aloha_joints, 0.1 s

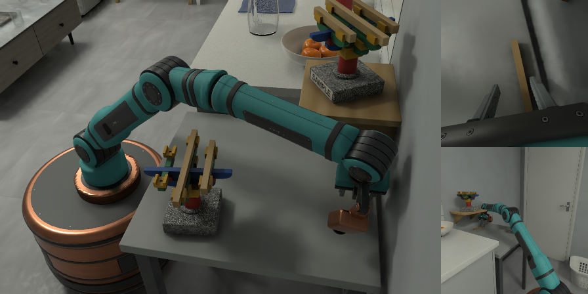R joints 29 43 51 23 96 68, 940 -386 41, 4 42 -90, 99 -11 0, 55. Base. Camera 762 -1138 805, -15 76 -64, 99 14 -7
[0.505, 0.753, 0.887, 0.405, 1.669, 1.182, 0.50, 0.000, 0.000, 0.000]

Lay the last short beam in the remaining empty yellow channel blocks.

[0.505, 0.751, 0.925, 0.412, 1.633, 1.165, 0.50, 0.000, 0.000, 0.000]
